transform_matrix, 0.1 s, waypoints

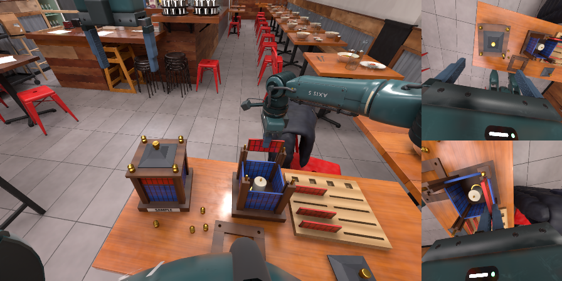R 579 -97 235, 0 -1 -100, 100 6 0, 5. L 476 263 510, 0 0 -100, 0 -100 0, 110. Base. Camera 112 14 639, 74 13 -66, 17 -99 0
right matrix: -0.063 0.998 -0.002 0.579 0.998 0.063 -0.014 -0.097 -0.014 -0.003 -1.000 0.235; gripper: 0.005
left matrix: 1.000 0.001 0.000 0.476 0.001 -1.000 -0.001 0.263 0.000 0.001 -1.000 0.510; gripper: 0.110
base: 0.000 0.000 0.000

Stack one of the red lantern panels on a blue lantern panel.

right matrix: -0.063 0.998 0.006 0.579 0.998 0.063 -0.004 -0.097 -0.004 0.005 -1.000 0.234; gripper: 0.000
left matrix: 1.000 0.001 0.000 0.476 0.001 -1.000 -0.001 0.263 0.000 0.001 -1.000 0.509
base: 0.000 0.000 -0.001
